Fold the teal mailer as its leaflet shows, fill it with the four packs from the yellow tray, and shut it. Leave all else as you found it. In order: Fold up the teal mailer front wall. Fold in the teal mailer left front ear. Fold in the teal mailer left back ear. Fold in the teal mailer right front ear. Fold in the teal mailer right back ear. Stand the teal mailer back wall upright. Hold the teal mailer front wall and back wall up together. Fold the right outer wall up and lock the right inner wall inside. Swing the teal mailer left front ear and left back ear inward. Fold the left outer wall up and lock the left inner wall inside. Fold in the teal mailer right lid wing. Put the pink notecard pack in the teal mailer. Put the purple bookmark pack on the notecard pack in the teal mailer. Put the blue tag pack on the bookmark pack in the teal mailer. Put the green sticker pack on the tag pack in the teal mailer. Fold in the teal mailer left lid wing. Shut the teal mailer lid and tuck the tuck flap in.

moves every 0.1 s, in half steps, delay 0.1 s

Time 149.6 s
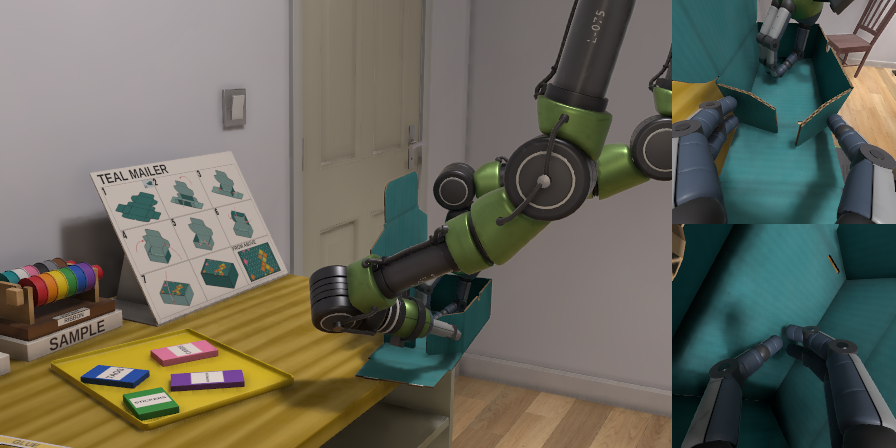C511 R545614610456588480418452470003t500490645i512510646m488509646e635536593 L536608576531541586593507463099t500558646i512442647m488441648e568536507

Lt500496500i500504501m500503500
L501500504t500496500i500504501m500503500
L503500509t500496500i500504500m500503500
L504500513i500504500m500503500
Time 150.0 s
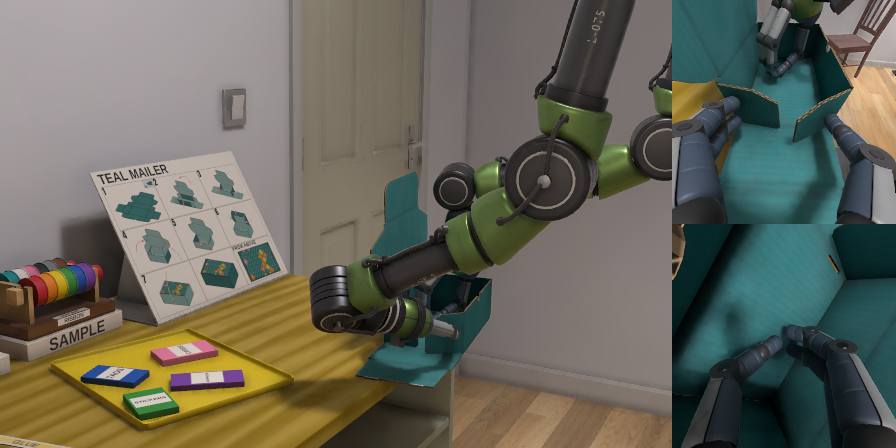C511 R545614610456588480418452470003t500490645i512510646m488509646e635536593 L536608576531541586593507463093t500554646i512445647m488444647e568536507

L507500517498500500500t500495500i500505500m500504500
L507500521t500494500i500506500m500505500
L508500524t500493500i500507500m500505500
L507500521502498500500t500491500i500508500m500506500
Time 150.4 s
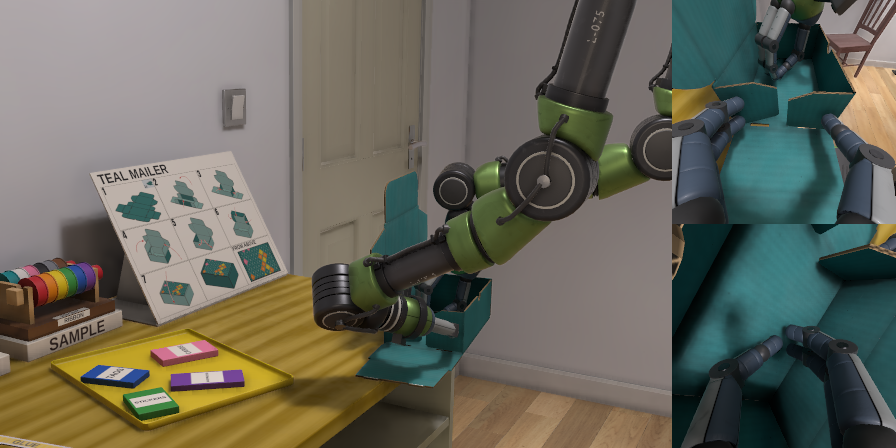C511 R545613610456588480418452470003t500490645i512510646m488509646e635536593 L537608578531541586593507463084t500550646i512450647m488449647e569536507

L501500504502496502500t500490500i500508500m500508500
L495500483503496505500t500489499i500509499m500510499
L486500463503496505500t500488498i500511499m500511499
L483500455501496504500t500487498i500512499m500512499
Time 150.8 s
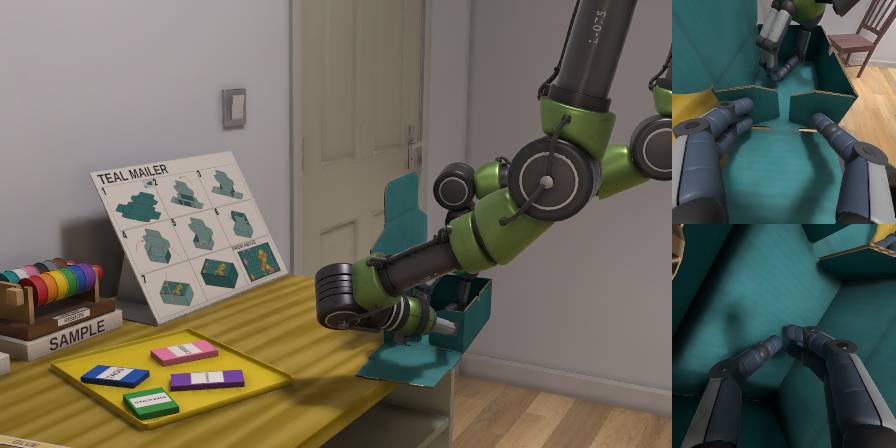C511 R545614610456588480418452470003t500490645i512510646m488509646e635536593 L537608577529541587593509465061t500538645i512460646m488459647e570536507

L486500465502496502500t500505500i500498500m500499500
Lt500509501m500496500
Rt500471506 L497502493
hold
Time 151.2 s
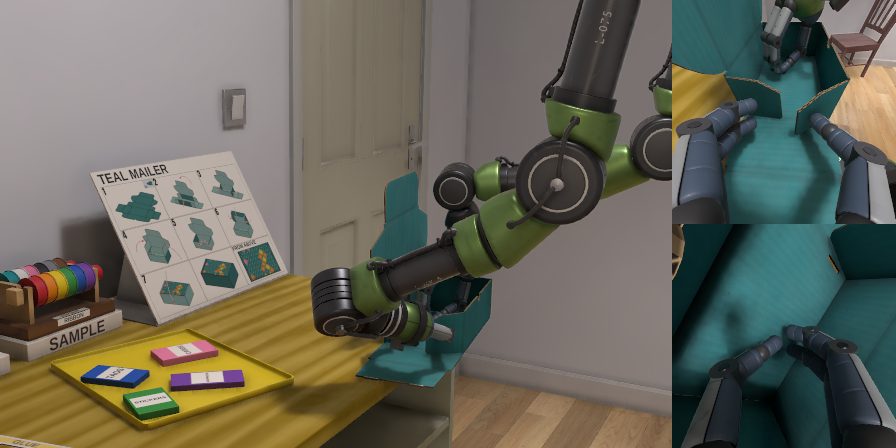C511 R545614610456588480418452470003t500490645i512510646m488509646e635536593 L535607572527540588594510467060t500539645i512462646m488461647e571536505

hold
R500500502500500500500
hold
Rt500472506
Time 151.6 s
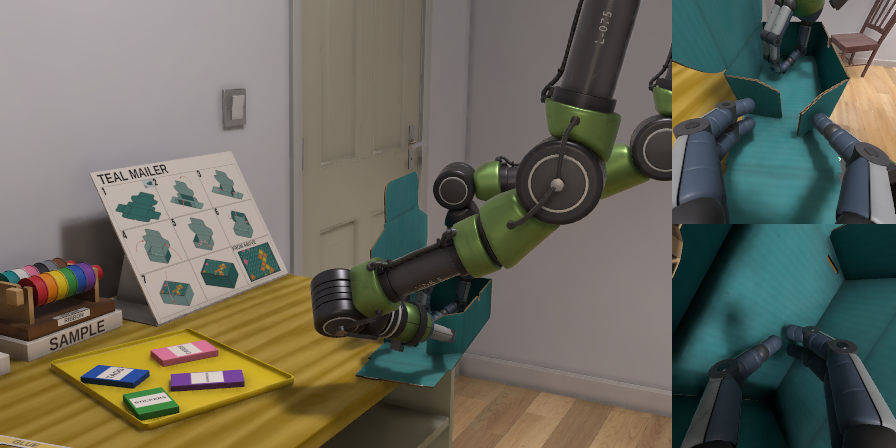C511 R544613610456588480418452470006t500487646i512510646m488509646e635536593 L535608572527540588594510467063t500541645i512460646m488460646e571536505

Rt500476505
Rt500479504
R510516504t500480504
R513526504501500494500t500482503 L501502504
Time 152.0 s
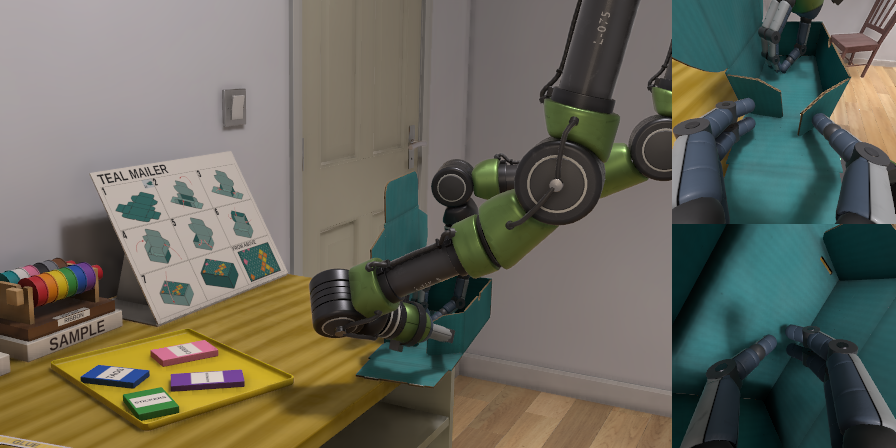C511 R544612610456588480418452470010t500483648i512510646m488509646e635536593 L534608572527540588594510467063t500541645i512460646m488460646e571536505

R515534505499500492500t500483503 L501504504500500502500
Rt500483504
Rt500481505
L500502502
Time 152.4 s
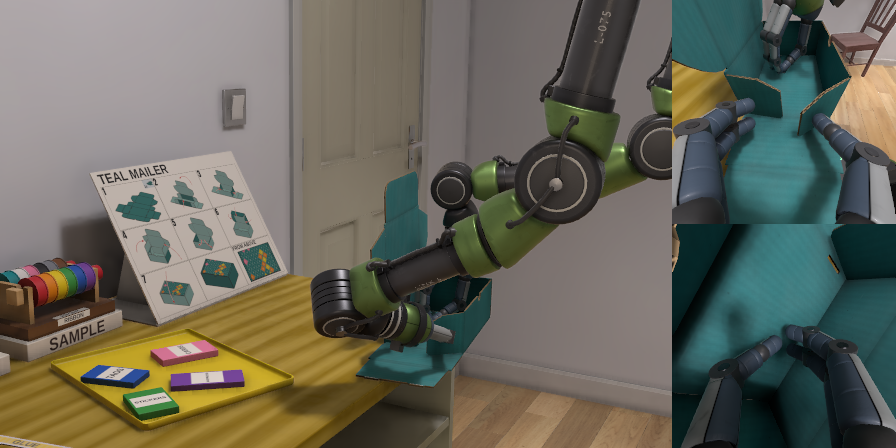C511 R545613610458589480417454470003t500490645i512510646m488509646e634536593 L535608572527540588594511467063t500541645i512460646m488460646e571536505

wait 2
Rt500476506
hold
Rt500475506
L497502504
L497502506
Rt500474506
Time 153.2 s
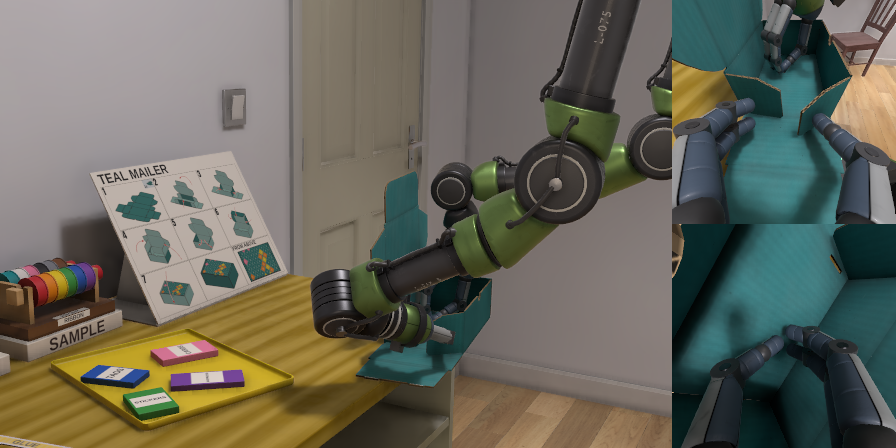C511 R545614611458589480417454470002t500491645i512510646m488509646e634536594 L534608572527540588594511467063t500541645i512460646m488460646e570536505

Rt500473507
L500500502
hold
Rt500472506 Lt500499500i500501500m500501500
L505500493495494503500t500497500i500502500m500502500
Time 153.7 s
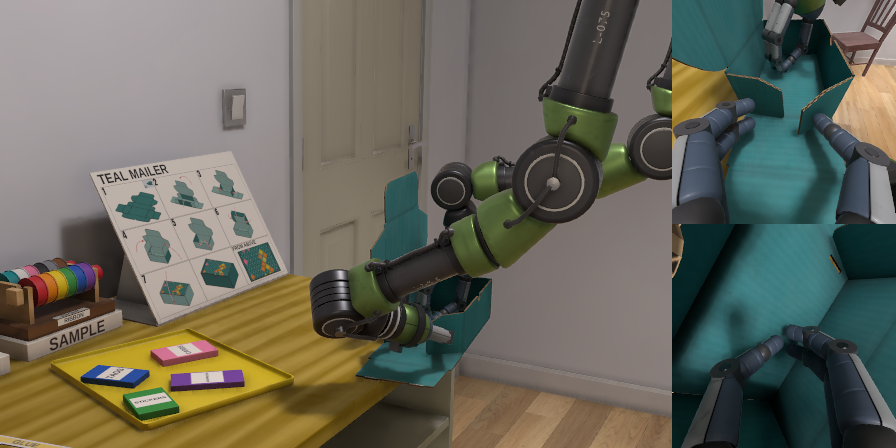C511 R545614610458589480417454470002t500491645i512510646m488509646e634536594 L534608573527540588594511467063t500541645i512460646m488460646e570536506

L513498480490484509500t500490499i500507500m500507500
Rt500472506 L526494466484480510500t500499500i500501500m500501500
Rt500471506 L537492458481484507500t500493499i500506499m500507499
L547494459477494506500t500499500i500503500m500503500
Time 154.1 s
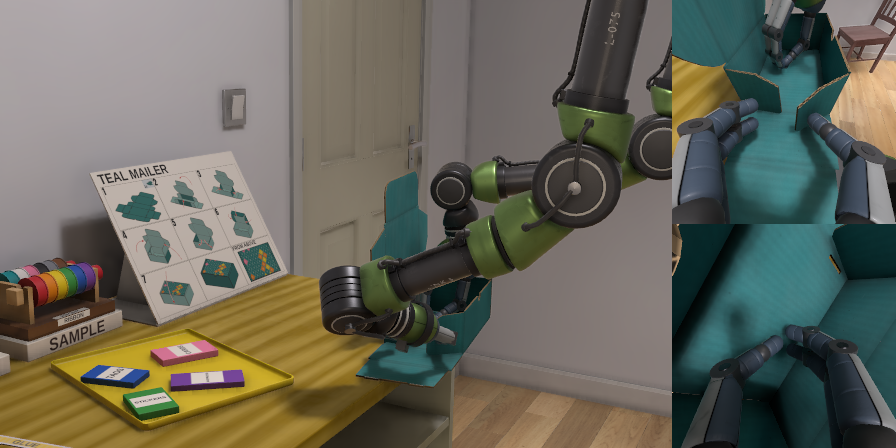C511 R545614610458589480417454470002t500490645i512510646m488509646e634536594 L536608570520545587595512472054t500535645i512464646m488464646e578537503

L557498465476504508500t500493499i500505500m500505500
L555502485478510509500t500500501i500500501m500500501
L549502508480508509500i500500501m500500501
L539502533483506505500t500499500i500501500m500502500
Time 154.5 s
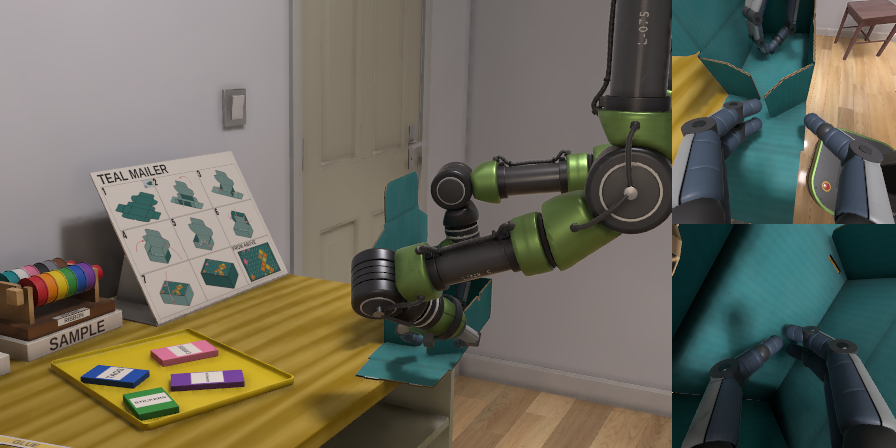C511 R545613610458589480417454470003t500490645i512510646m488509646e634536594 L544608564517556581595513471046t500531645i512468646m488468646e591537498

L532502552483506503500t500491499i500510499m500507499
L530504562484508497500t500484496i500520497m500512497
L528504565485510495500t500482495i500527496m500514497
L526504561485510493500t500492497i500523496m500507498
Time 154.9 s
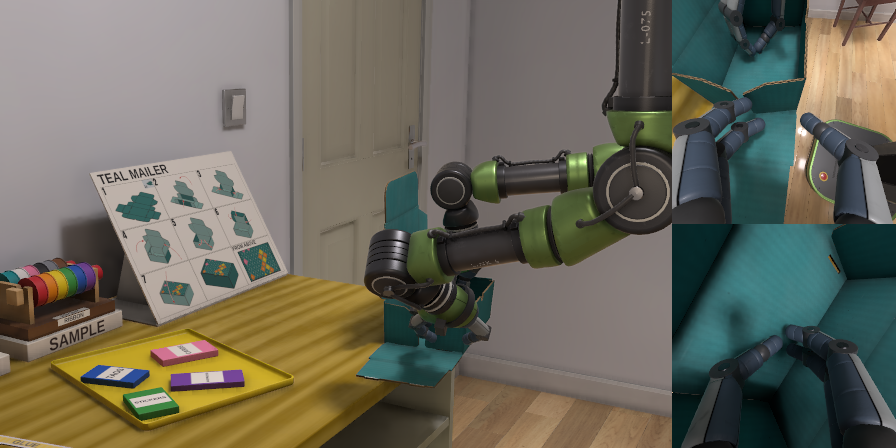C511 R545613610458589480417454470003t500490645i512510646m488509646e634536594 L548608570517564575594513467041t500524644i512457647m488474646e592537496

L525502555487508494500t500496499i500524496m500504499
Rt500472506 L522500550488506496500
L516500549490504498500t500494499i500519496m500509498
Rt500474506 L513500541t500498501i500509499m500507499
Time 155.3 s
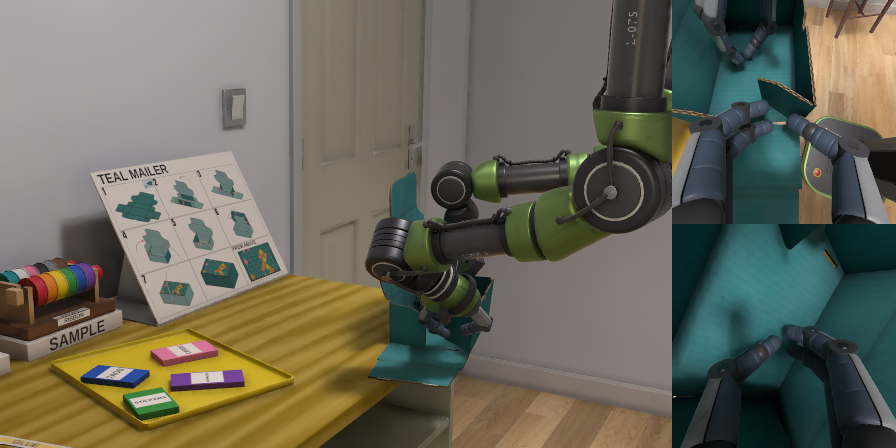C511 R545613611458589481416454469005t500488645i512510646m488509646e634536594 L552608578522569569592508462014t500511639i512479644m488482644e588537498

Lt500496501i500509499m500509499
Rt500475506 L507500521500498500500t500499502i500504500m500504500
Rt500476506 L506500513t500495500i500507499m500507499
L507500509t500496500i500507499m500507499
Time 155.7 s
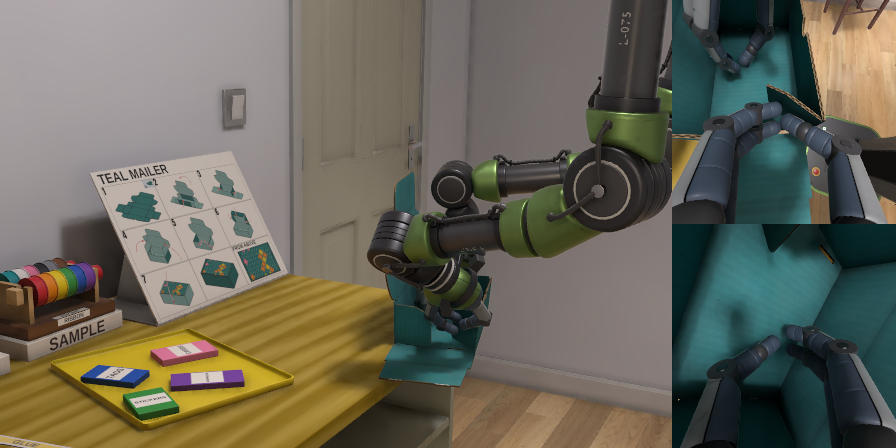C511 R545613611459589481416455469006t500487646i512510646m488509646e634536594 L554608582523571567592507461000t500504639i512490643m488491643e586537500

R503528494498500500500t500477506 L507500509
L507502509t500502502i500501500m500501500
Rt500478506 L509502510t500507503i500497501m500497501
Rt500478506 Lt500505504i500499502m500499502
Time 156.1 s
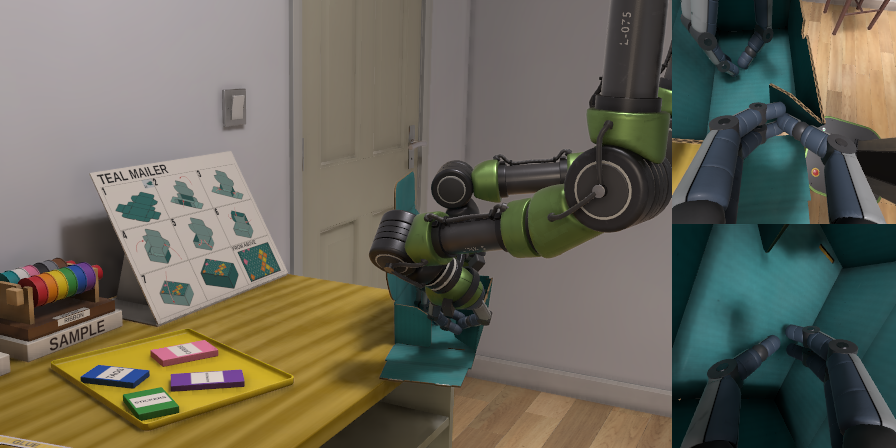C511 R545613611459589482416455469005t500487646i512510646m488509646e634536593 L554608582523571567592507461000t500501639i512493643m488494643e586537499

Rt500479506 L507500507t500504503i500500501m500500501
Lt500502502i500502500m500502500
Rt500479506 Lt500501501i500504499m500504499
Rt500479506 Lt500503502i500501500m500501500
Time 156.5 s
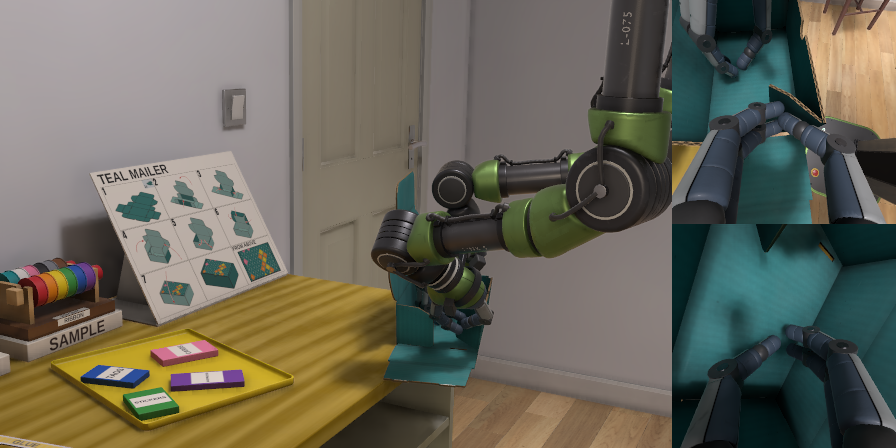C511 R546613611459589482416455469005t500488646i512510646m488509646e634536593 L555608582523571567592507461000t500502640i512492645m488492645e587537499

L503502509t500511504i500495501m500494501
Rt500480506 Lt500518505i500488502m500488502
Lt500520505i500487502m500487502
R499526496 Lt500522505i500491501m500485502
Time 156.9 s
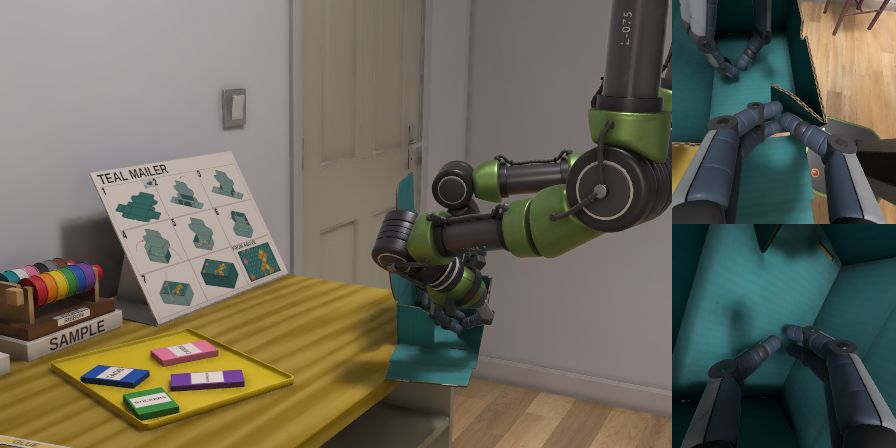C511 R546613611459589482416455469005t500488646i512510646m488509646e634536593 L555608582523571567592507461000t500504641i512488646m488491645e587537499

Rt500480506 Lt500524505m500484502
Rt500481506 Lt500526505m500483502
Lt500528505m500482502
Lt500531505m500480502
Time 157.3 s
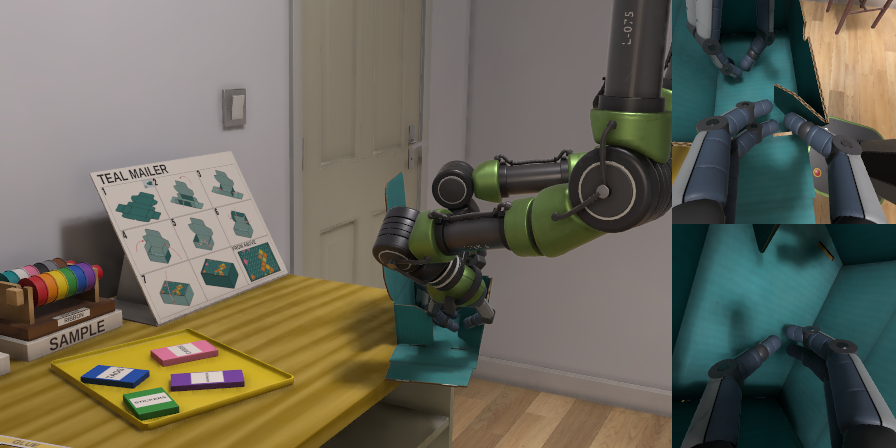C511 R546613611459589482416455469005t500488646i512510646m488509646e634536593 L555607582521571567592509462008t500509642i512479647m488488645e587537498

Lt500533505m500478503
Lt500535505m500476503
Rt500482506 L509508508t500537505m500474503
Lt500538505m500472503
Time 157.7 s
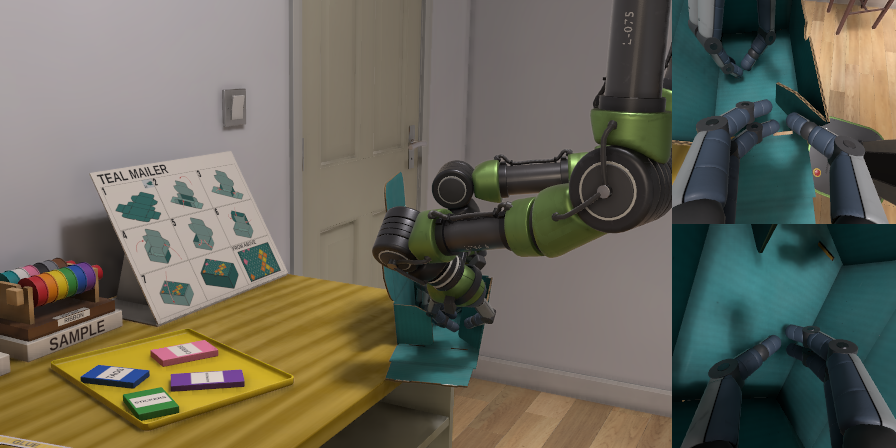C511 R546613611459589482416455469005t500488646i512510646m488509646e634536593 L554607582521571567592509462011t500511642i512479647m488488645e587537498

Lt500539505m500470503
Lt500539505m500468502
Lt500540505m500467502
Lt500541505m500465501
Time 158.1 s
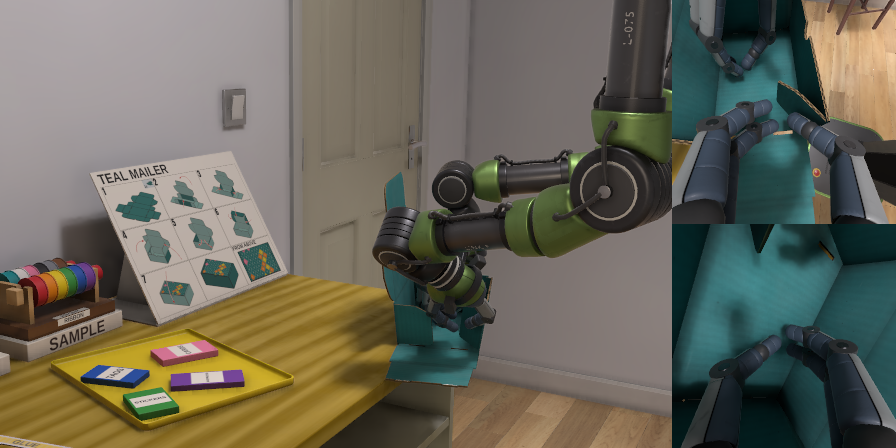C511 R546613611459589482416455469004t500488646i512510646m488509646e634536593 L554607582521571568592508463012t500512642i512479647m488487645e588537498

Rt500482505 Lm500464501
Rt500483505 Lt500542505m500463501
Lm500461500
Lt500543504m500460500
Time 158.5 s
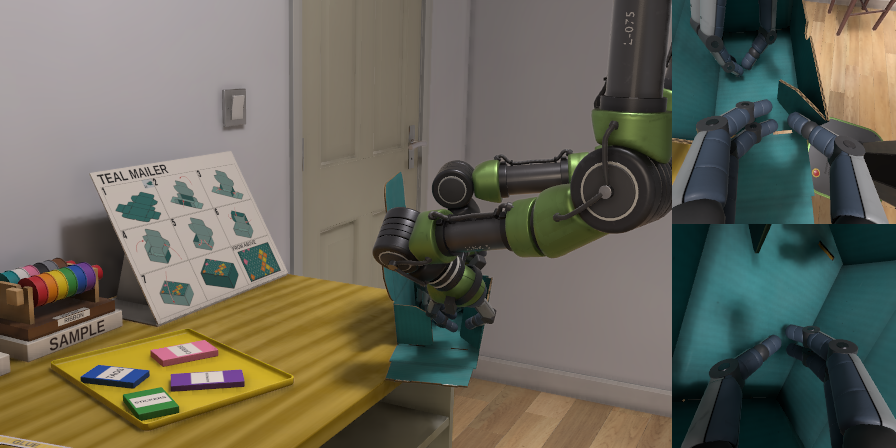C511 R546613611459589482416455469004t500488646i512510646m488509646e634536593 L554607582521571568593508463013t500513643i512479647m488486645e588537498

Lm500459500
hold
hold
hold
Rt500484505
Lm500459500
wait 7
Rt500485505
hold
hold
hold
hold
hold
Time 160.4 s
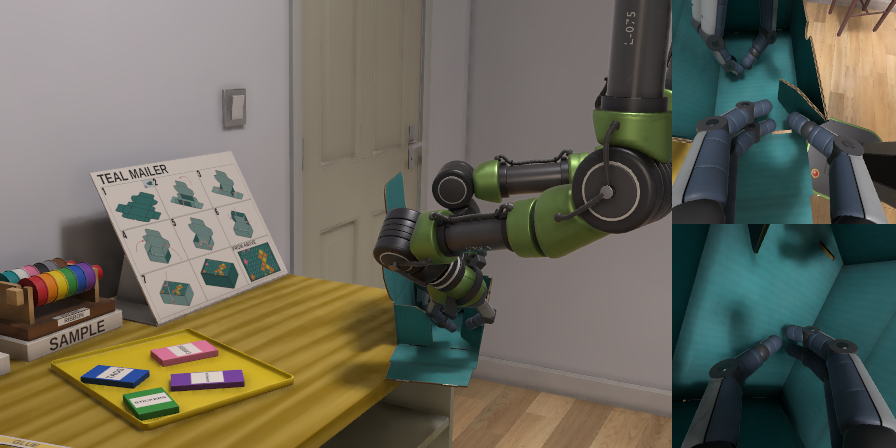C511 R546613611459589482416455469004t500489646i512510646m488509646e634536593 L554607582520571568593508464014t500512643i512479647m488484646e588537498

Rt500485504
hold
hold
Rt500485505
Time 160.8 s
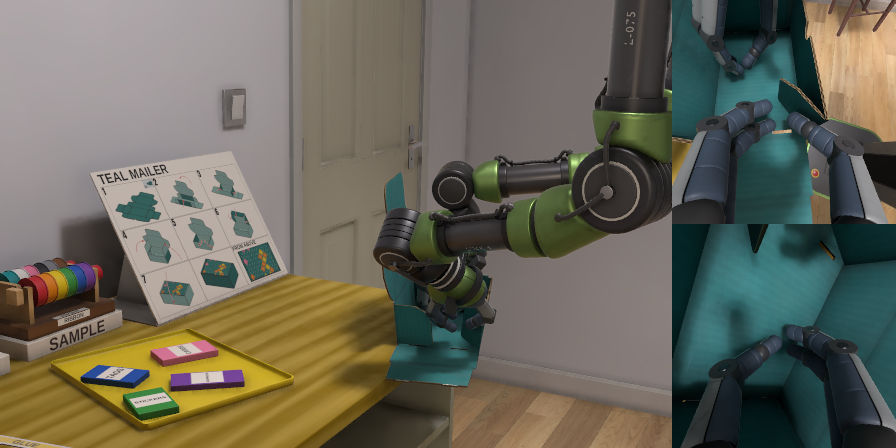C511 R546613611459589482416455469004t500489645i512510646m488509646e634536593 L554607582520571568593508464014t500512643i512479647m488484646e588537498

hold
hold
Rt500485506
Lm500460499
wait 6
L505508507
L500508498
L492508487500508500500
L482506477502510502500
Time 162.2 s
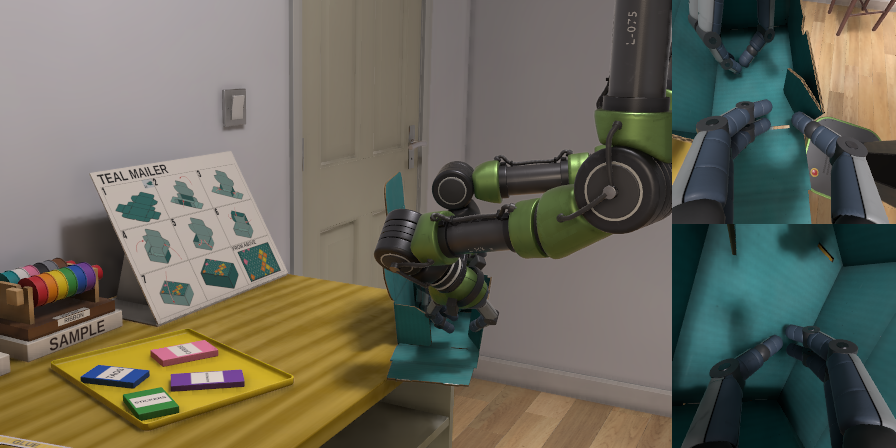C511 R546613611459589482416455469003t500490645i512510646m488509646e634536593 L555607580521571568593507464024t500518645i512479647m488476647e589537497

Rt500483506 L476504463505514507500m500470498
L476504447508518512500m500474498
Rt500481506 L476504437510520514500t500503499i500501499m500495498
Rt500480506 L472500435512518516500t500468496i500507498m500519500
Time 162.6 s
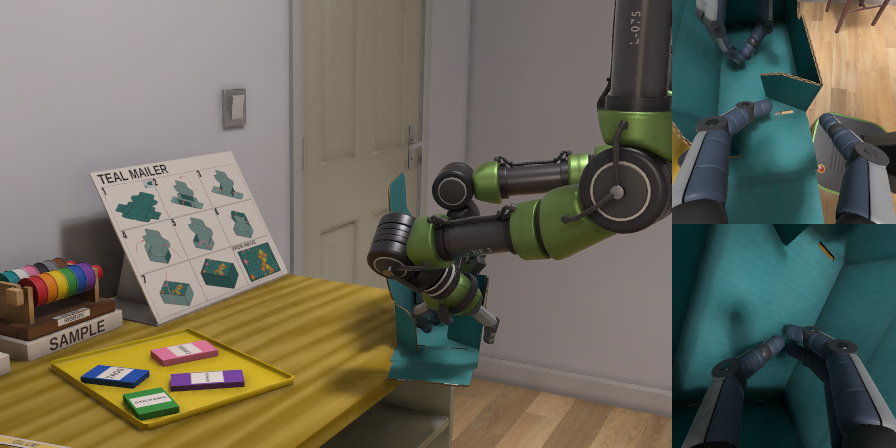C511 R546614611459589481416455470001t500492645i512510646m488509646e634536593 L551608574521569569590513459071t500551648i512479647m488448646e590537497

Rt500479506 L470496436514520523500t500457492i500512496m500529499
L469488442517526531500t500466490i500512496m500526498
Rt500478506 L470480448522532540500t500482493i500509497m500517497
L471474453523538546500t500512504i500490503m500505501
